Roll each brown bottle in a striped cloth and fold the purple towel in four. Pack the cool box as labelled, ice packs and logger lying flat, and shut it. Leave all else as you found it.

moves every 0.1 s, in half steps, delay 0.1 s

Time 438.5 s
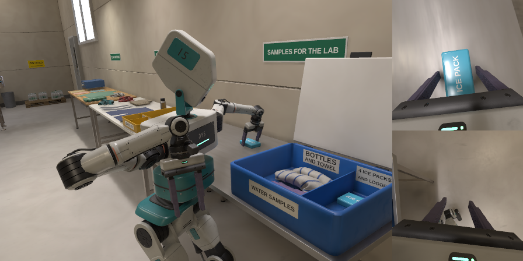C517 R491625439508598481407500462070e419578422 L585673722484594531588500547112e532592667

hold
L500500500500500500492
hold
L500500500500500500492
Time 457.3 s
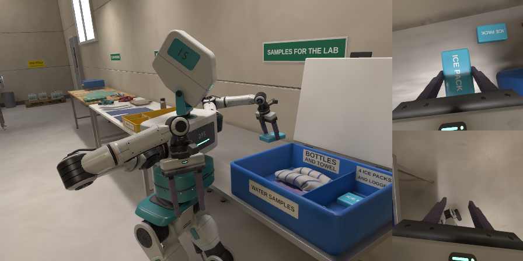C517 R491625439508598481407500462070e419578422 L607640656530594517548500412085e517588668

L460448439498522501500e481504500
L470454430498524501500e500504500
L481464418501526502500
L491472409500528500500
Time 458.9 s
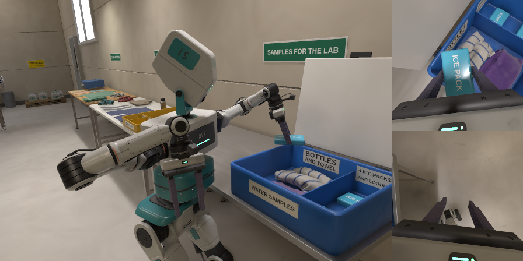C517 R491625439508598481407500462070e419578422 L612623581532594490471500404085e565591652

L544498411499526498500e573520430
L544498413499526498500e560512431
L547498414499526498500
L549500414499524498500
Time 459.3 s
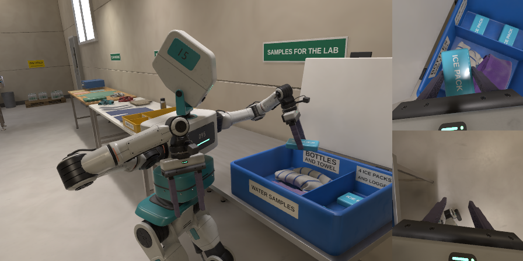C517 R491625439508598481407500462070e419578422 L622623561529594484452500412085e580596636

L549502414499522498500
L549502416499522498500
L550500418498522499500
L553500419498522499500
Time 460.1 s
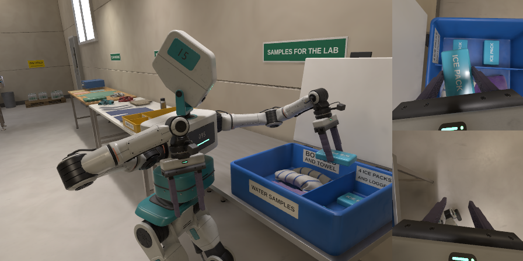C517 R491625439508598481407500462070e419578422 L643625524522594475425500434085e595597601

L550506424497518497500
L546514432497516497500
L539526444499512498500
L531538457499508498500
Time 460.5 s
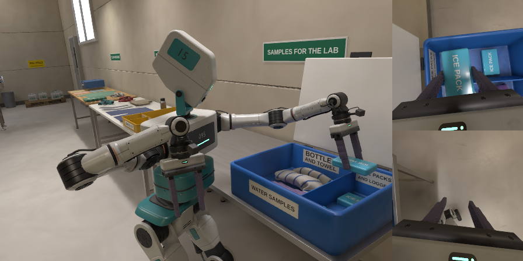C517 R491625439508598480407500462070e419578422 L653628508518594472417499445085e595593581

L521552475
L513564488499502498500
L507568496
L502566499
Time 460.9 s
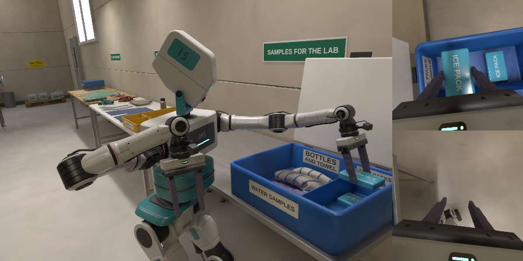C517 R491625439508598481407500462070e419578422 L657641502518594472415500448085e594595573

L501560502
L501552502
L500542500
L500532500
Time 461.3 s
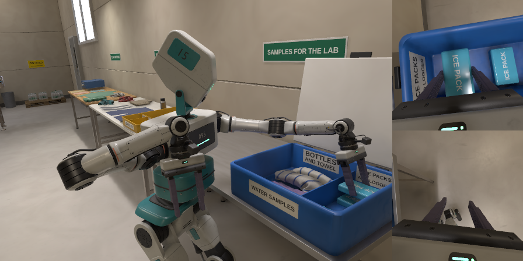C517 R491625439508598481407500462070e419578422 L657654502518594472415500447085e594603575

L500522500
L501514502
L500508500
L500504500
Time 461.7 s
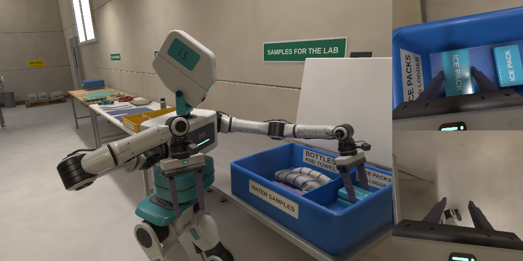C517 R491625439508598481407500462070e419578422 L657659502518594472415500447085e593605575

hold
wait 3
L498498501
L498500501
L500502500
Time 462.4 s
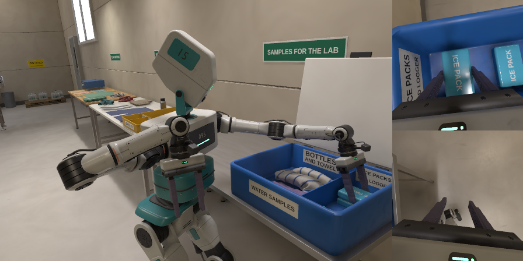C517 R491625439508598481407500462070e419578422 L657660502518594472415500447085e593606575

L500504500
L500502500
hold
hold
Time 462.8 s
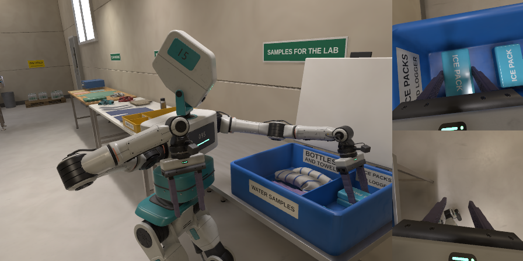C517 R491625439508598481407500462070e419578422 L657661502518594471415500447085e593606575

hold
L500500500498500501525
hold
hold
hold
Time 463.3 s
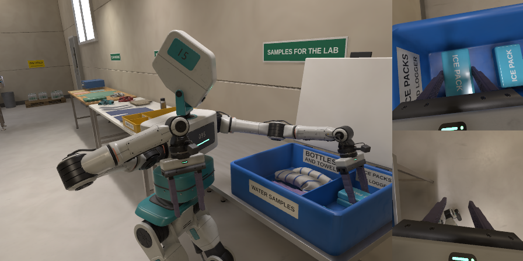C517 R491625439508598481407500462070e419578422 L657661502518594471415500447085e593607576

L498500501
hold
hold
hold
L497480505
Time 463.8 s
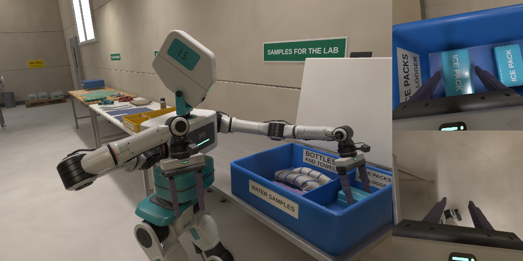C517 R491625439508598481407500462070e419578422 L657661502518594471415500447110e593607576

L493456512
L487430521499500498500
L482418531
L479414540498500499500
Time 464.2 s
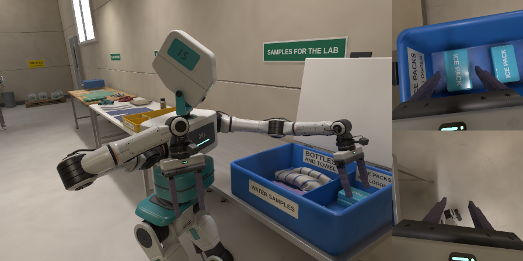C517 R491625439508598481407500462070e419578422 L656652505518594471415500447110e594604580

L474420546
L471432555498500501500
L467444562498500499500
L465458571498500499500
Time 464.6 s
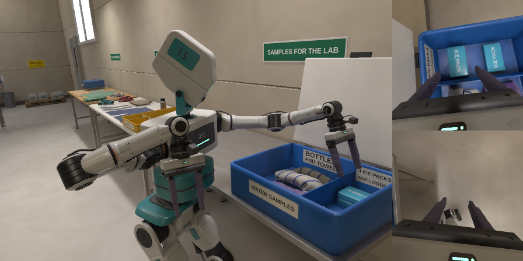C517 R491625439508598481407500462070e419578422 L650634515520593469415500447110e596599592

L461472579498500501500
L459484584498500501500
L456490589498500501500
L455494591
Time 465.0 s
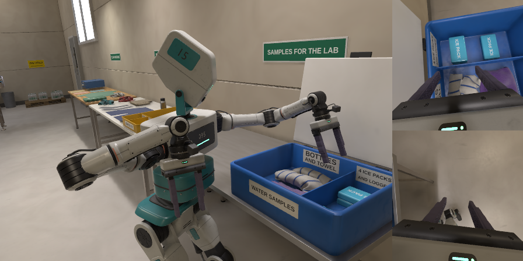C517 R491625439508598481407500462070e419578422 L642627532522592467415501447110e593599611

L457496591498500501500
L457498591
L455498591498500501500
L455498591498500501500
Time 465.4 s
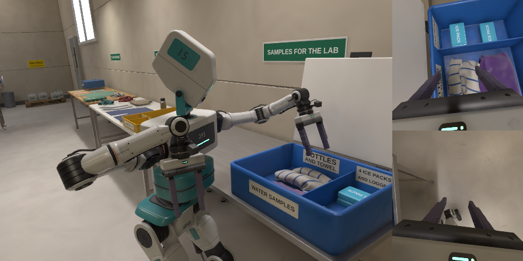C517 R491625439508598481407500462070e419578422 L633626552522591466415501447110e583599632

L457498593498500501500
L457498593498500501500
L457498591499500498500
L457498591499498498500
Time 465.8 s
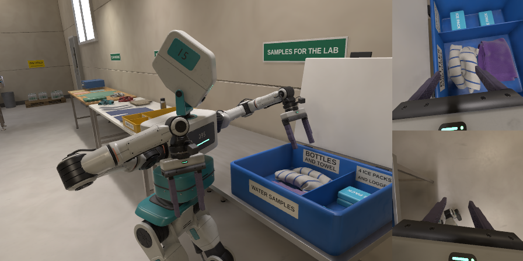C517 R491625439508598481407500462070e419578422 L623625572523591464416501446110e565592652

L457498593499498498500
L458500595499498498500
L459500592499498496500
L461500591e401494520
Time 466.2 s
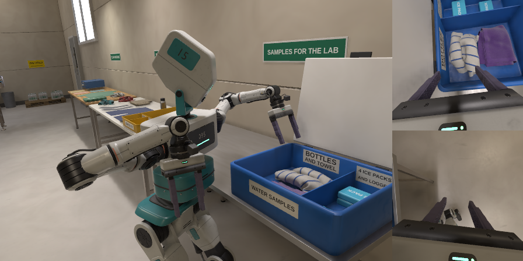C517 R491625439508598481407500462070e419578422 L614625592526590464416502445110e540583664

L464502593501500498500e410504513
L474504592501498496500e423510507
L484508591e440514504
L500512590501500496500
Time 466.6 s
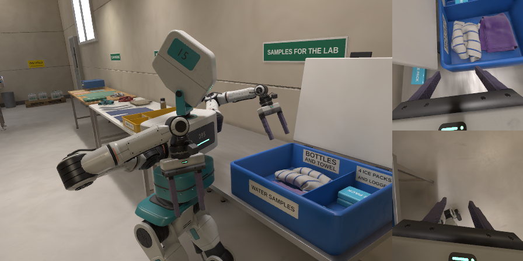C517 R491625439508598481407500462070e419578422 L606625613530588464417505444110e520583667

L516516587501500496500
L532522582501498496500
L544526576501498496500
L558528566501500496500
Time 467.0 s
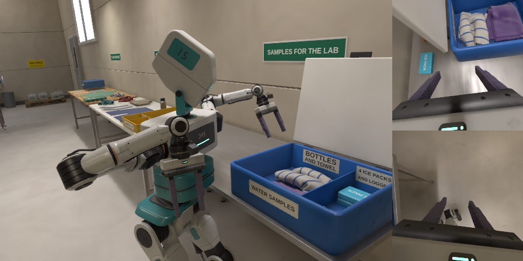C517 R491625439508598481407500462070e419578422 L609629631533587463418507444110e515586667

L568530557501500496500
L577532545501500496500
L582534535501500496500e574516494
L587536524e578516489
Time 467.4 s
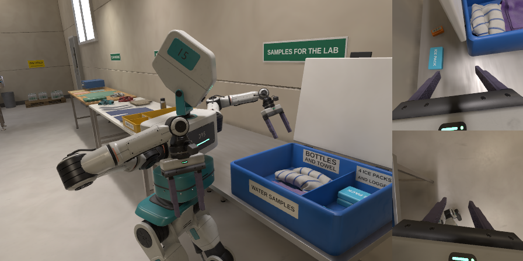C517 R491625439508598481407500462070e419578422 L623635644535586462417509444110e525588667

L590538514499498496500e581512484
L591542503e587512477
L589544498
L588548486
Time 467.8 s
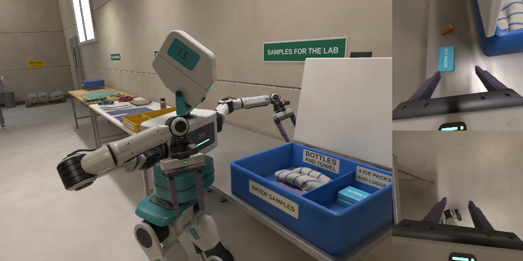C517 R491625439508598481407500462070e419578422 L642644648536585461418510444110e544591663

L581550479
L566544478499500498500
L550534480
L531522486
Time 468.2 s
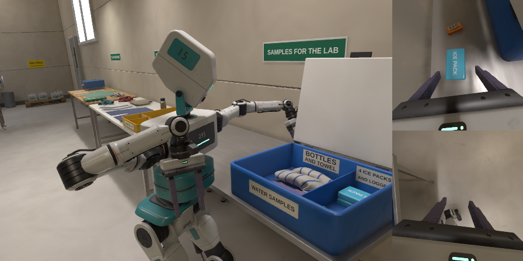C517 R491625439508598481407500462070e419578422 L659654644536584461417510444110e561594655

L518512490
L507504496
hold
hold
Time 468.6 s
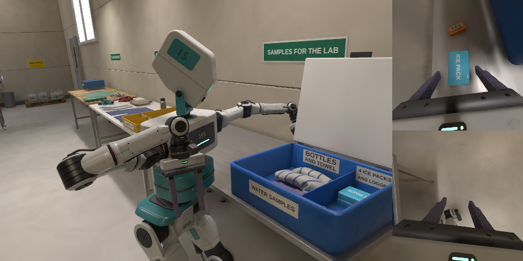C517 R491625439508598481407500462070e419578422 L664658642537584461418510444110e566595651

L500500500
L502502499500500500508
L505510494503502503500
L507520489504504507500
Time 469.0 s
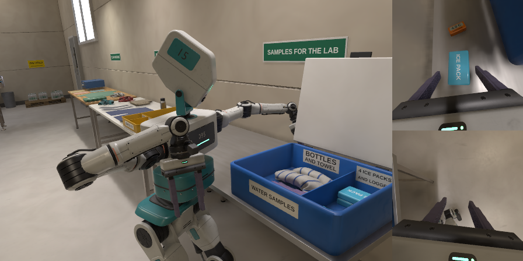C517 R491625439508598481407500462070e419578422 L664658642537584461418510444110e566595651

L512532484505506511500
L514540483508508512500
L513542481507508510500
L510540484506506506500
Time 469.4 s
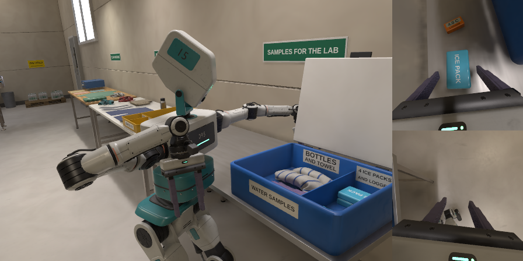C517 R491625439508598481407500462070e419578422 L666664639529588463415507448118e574597644

L507532489504502505500
L506524494
L505514496502500501500
L502508499
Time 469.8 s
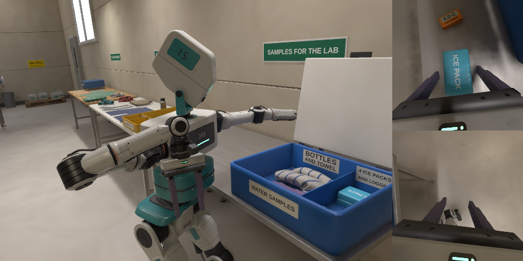C517 R491625439508598481407500462070e419578422 L668671637525590465413504451118e581601635

hold
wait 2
L500500500500500500492
hold
hold
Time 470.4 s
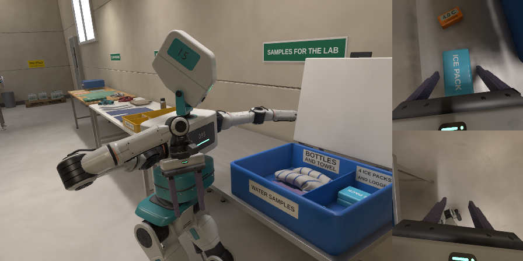C517 R491625439508598481407500462070e419578422 L668672636524591466413505451118e581601635

L500500500500500500492
hold
L500500500500500500492
hold
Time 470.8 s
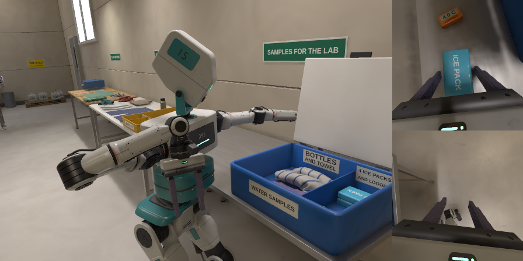C517 R491625439508598481407500462070e419578422 L668672636524591466413505451105e581601635

L500500500500500500492
hold
L500500500500500500492
hold
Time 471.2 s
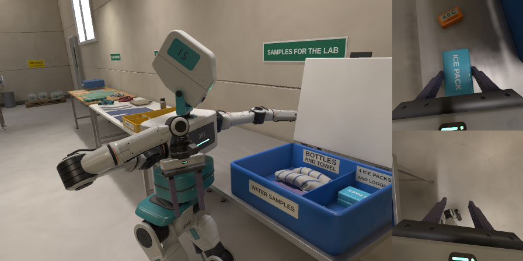C517 R491625439508598481407500462070e419578422 L668672636524591466413505451089e581601635

hold
hold
L500500500500500500492
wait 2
L495486506498500499500
L487472512
L474454523497498497500
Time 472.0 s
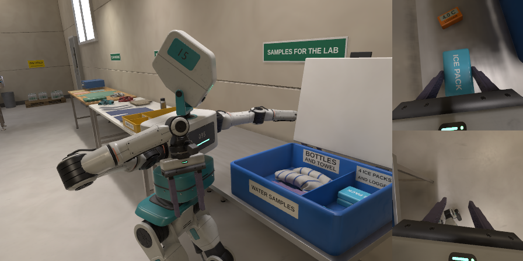C517 R491625439508598481407500462070e419578422 L668672637524591465413505451086e581601636

L461442531496498495500
L454438539494498495500
L448438541494498495500
L443442540494496495500
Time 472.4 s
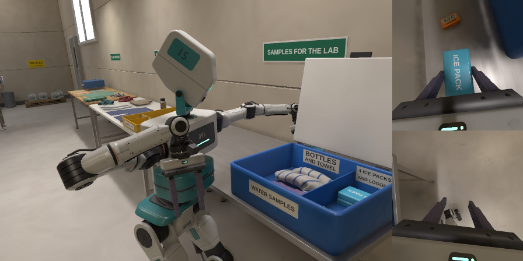C517 R491625439508598481407500462070e419578422 L660661644527589464414506450086e569596649

L436444538495496497500
L433444527495498497500e426496544
L429446515e421504537
L424450504498498499500e420500533
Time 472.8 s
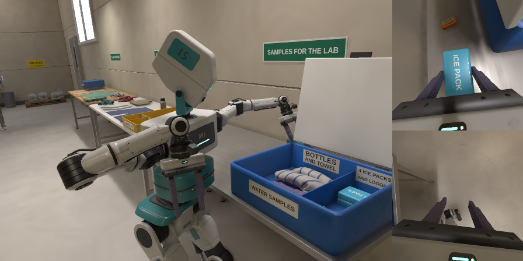C517 R491625439508598481407500462070e419578422 L647648652531587462416507447086e553593660

L420450493
L419450483
L421452474498500501500
L422456465499500502500
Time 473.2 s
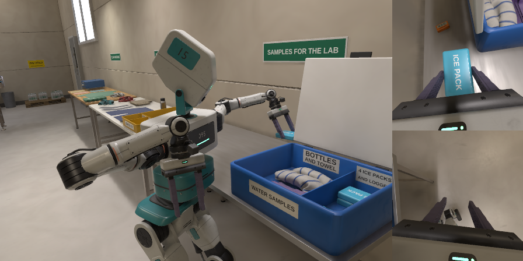C517 R491625439508598481407500462070e419578422 L630638651532587462416508446086e535592666

L426460456
L431464446499500502500e449498503
L436468436499500504500e456502501
L447472428
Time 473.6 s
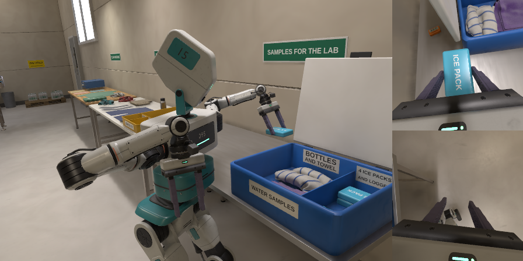C517 R491625439508598481407500462070e419577422 L613629642532587463417507445086e520591668

L457476421499502504500
L472480416497502505500
L486484414497500505500
L502490410499500504500
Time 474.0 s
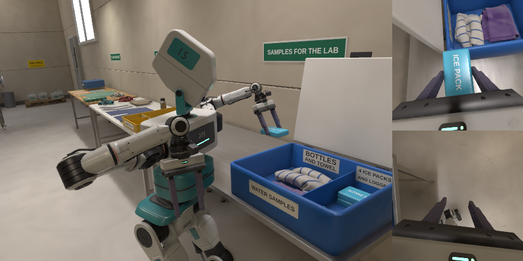C517 R491625439508598481407500462070e419578422 L604624626529588463417505445086e515590668

L514492408
L524496407499502502500e572494495
L528498408499502502500e584496489
L532498407499502502500e590502485
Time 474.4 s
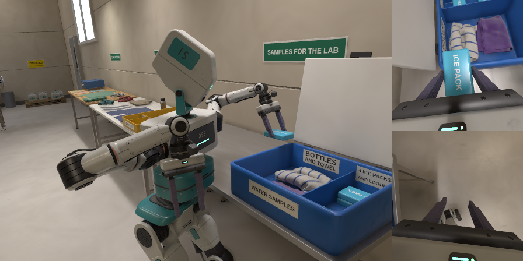C517 R491625439508598481407500462070e419578422 L606623606527589463416502445086e526587667

L534496406
L532498407500502500500
L530498407501502502500
L526498406
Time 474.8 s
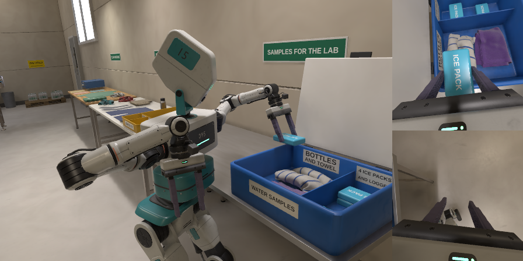C517 R491625439508598481407500462070e419578422 L613623585525590463416501446086e547587662

L523498403
L518496402
L514496404498500501500
L512498402
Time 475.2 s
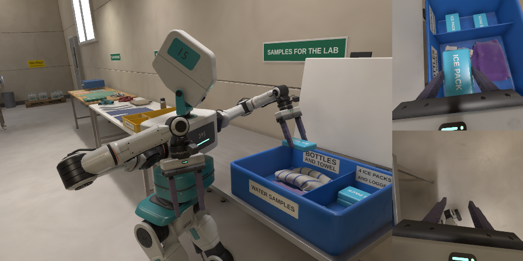C517 R491625439508598481407500462070e419578422 L618623561523590464415500447086e573594645

L509498401500502500500
L507498401
L506498402e551504415
L506498402
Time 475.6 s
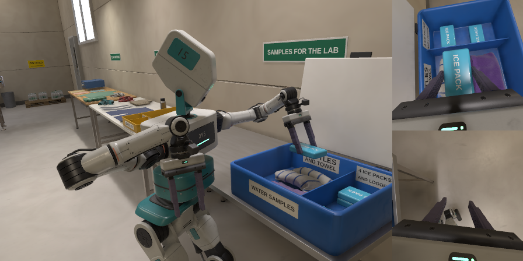C517 R491625439508598481407500462070e419578422 L620623543522591464415500447086e585598630

L506498402500500500500
L505502400
L505504400
L502508403
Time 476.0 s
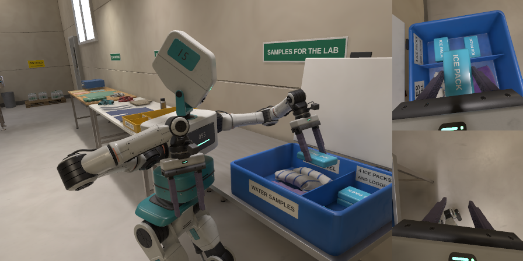C517 R491625439508598481407500462070e419578422 L621623521522591465415500447086e593598609

L500512406
L498518406
L497524409
L496530420
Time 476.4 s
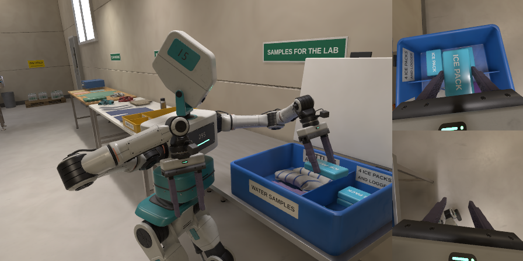C517 R491625439508598481407500462070e419578422 L621626500522591465415500447086e596598590

L495538430
L498548446
L498556461
L499562475
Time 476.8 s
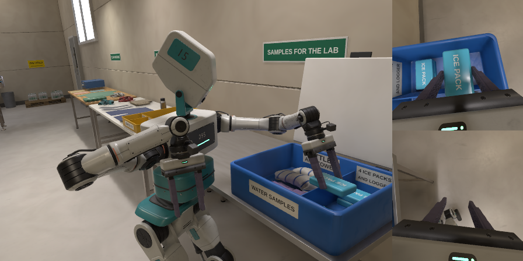C517 R491625439508598481407500462070e419578422 L620635484522591465415500447086e594600577

L500564485
L501560491
L499554496
L499548498
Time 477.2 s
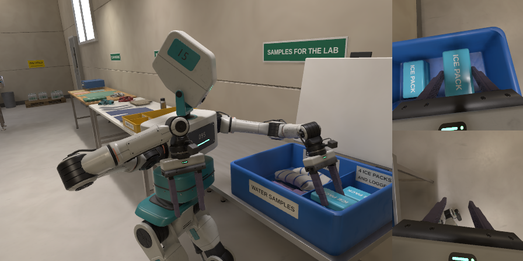C517 R491625439508598481407500462070e419578422 L620649480522591464415500447086e593607576

L500538500
L501528502
L501518502
L500508500
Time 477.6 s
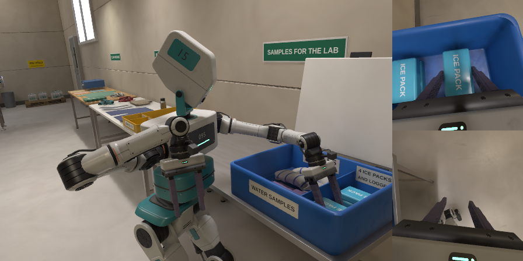C517 R491625439508598481407500462070e419578422 L620658479522591464415500447086e593611576

L500502500
hold
hold
hold
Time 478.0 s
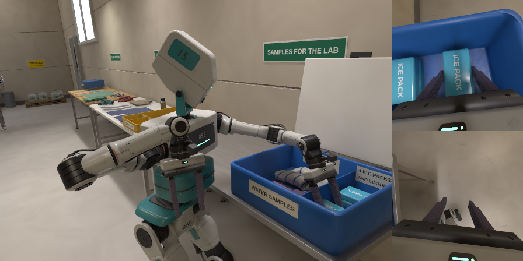C517 R491625439508598481407500462070e419578422 L620660479522591464415500447086e593612577

L500500500500500500524
hold
hold
hold
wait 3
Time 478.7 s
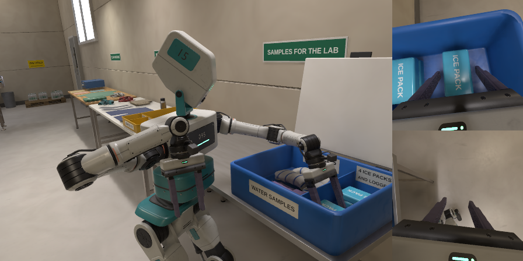C517 R491625439508598481407500462070e419578422 L620660479522591464415500447110e593612576

hold
L496480507
L495458516
L496436528
L495424539
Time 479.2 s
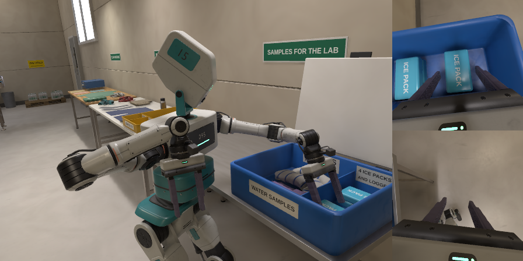C517 R491625439508598481407500462070e419578422 L619653482522591464415500447110e593610578

L497420551498500499500
L500426561
L503436570498500499500
L504446576
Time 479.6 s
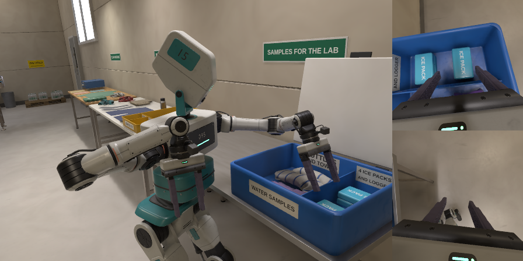C517 R491625439508598481407500462070e419578422 L619635496524589462415500447110e595602591

L502460583
L500470588498500499500
L499480592
L498488597
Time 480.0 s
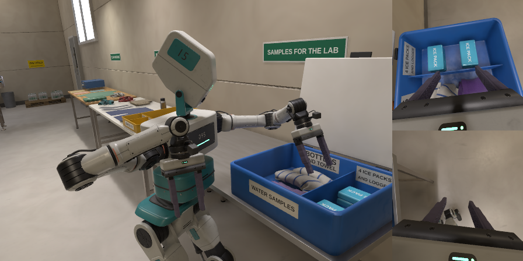C517 R491625439508598481407500462070e419578422 L619628512525588460415500447110e594601604

L497492599500500500500
L495494600
L495496600498500501500
L497498599498500501500
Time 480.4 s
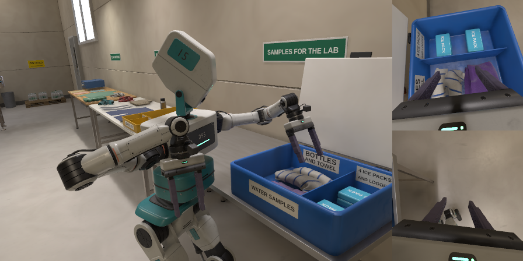C517 R491625439508598481407500462070e419578422 L619626534525588460415500447110e588600625

L496498602
L495496600499500498500
L493496599
L491498599498498499500
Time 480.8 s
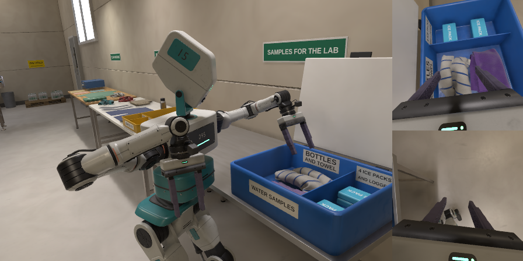C517 R491625439508598481407500462070e419578422 L618626556527587458415501447110e573596645

L486498598
L480498598498498499500
L476498597497498497500
L473498596495498497500e390482536
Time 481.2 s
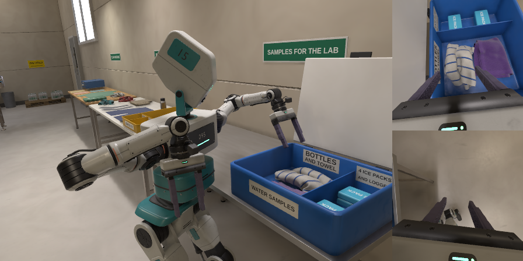C517 R491625439508598481407500462070e419578422 L615625578528586457416500446110e550586660

L471500595495496497500e395498526
L471502595495496497500
L472504594495496497500
L478504592495496497500
